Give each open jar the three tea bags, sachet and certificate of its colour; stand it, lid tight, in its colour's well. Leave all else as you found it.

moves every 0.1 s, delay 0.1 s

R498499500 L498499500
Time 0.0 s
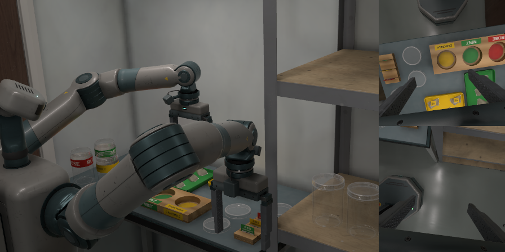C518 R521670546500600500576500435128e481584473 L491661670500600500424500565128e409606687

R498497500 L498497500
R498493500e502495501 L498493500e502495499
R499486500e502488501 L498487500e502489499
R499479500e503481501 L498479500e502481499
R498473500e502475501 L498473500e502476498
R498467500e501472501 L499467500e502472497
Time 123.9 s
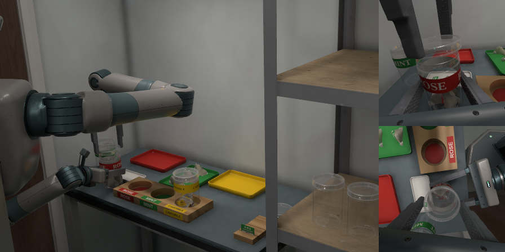C518 R412676731500600500417500445087e481618682 L415698735544527586589500454079e309704648

hold
hold
R499500499
R499501499
R499503499
R499504499
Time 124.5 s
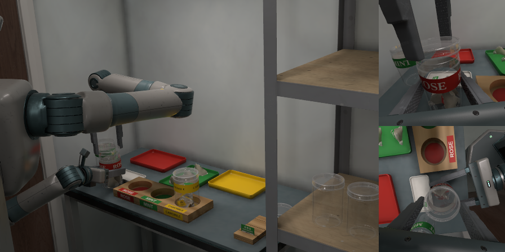C518 R412677731500600500417500445087e481618682 L415698735544527586589500454079e309704648

R499506499
R499506499
R499506499
R499506499
R499506499
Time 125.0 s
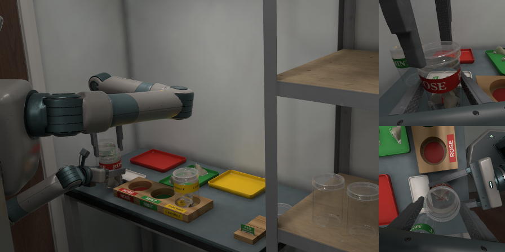C518 R412680730500600500417500445087e481620682 L415698735544527586589500454079e309704648

R499506499
R499505499
R499499499 L499499499500500500500
hold
hold
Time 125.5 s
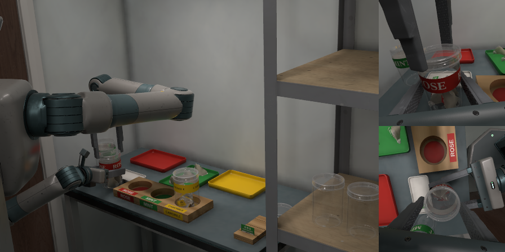C518 R412681730500600500417500445086e481620682 L415698735544527586589500454079e309704648

hold
hold
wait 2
R499500499500508500500
R499502499500522500500
R499503499500536500500
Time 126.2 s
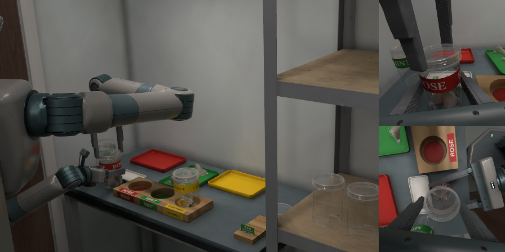C518 R412681730500600500413500451086e481621682 L415698735544527585589500454079e309704649

R499503499500545500500
R499503499500550500500
R499504499500552500500
R499504499500553500500
R499504500499554500500
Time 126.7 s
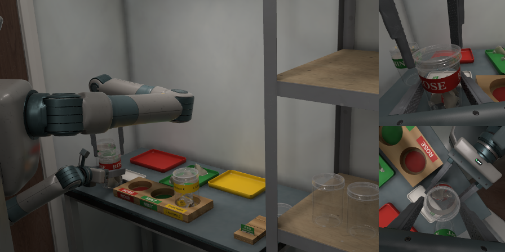C518 R412681730500600501400500508086e481623682 L415698735544527585589500454079e309704649

R499504500499554500500
R499503500500554500500
R499504499500554500500
R499504499500554500500
R499504499500554500500
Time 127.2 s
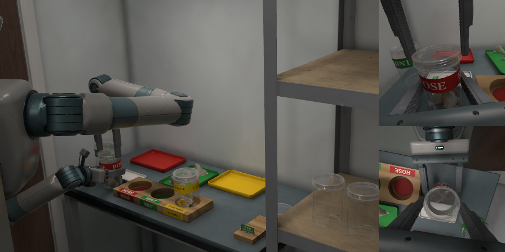C518 R412681730501600500437501577086e480626682 L415698735544527585589500454079e309704649

R499504499500553500500
R498503499500553500500
R498504499500554500500
R498504500500554501500
R499503500500554501500
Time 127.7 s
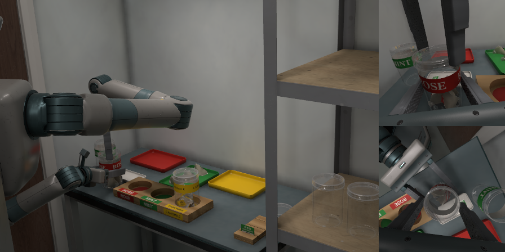C518 R412681730501600499497501600086e479629682 L415698735544527585589500454079e309704649

R499503500501553500500
R498504500501553500500
R498504500501554500500
R498504500501554500500
R499503500501554500500
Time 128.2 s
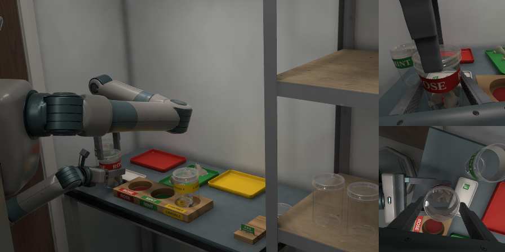C518 R412681730501600499565500576086e478632681 L415698735544527585589500454079e309704649

R499504500501554500500
R499504500501554500500
R499503500501553500500
R499503500501553500500
R499504500501553500500
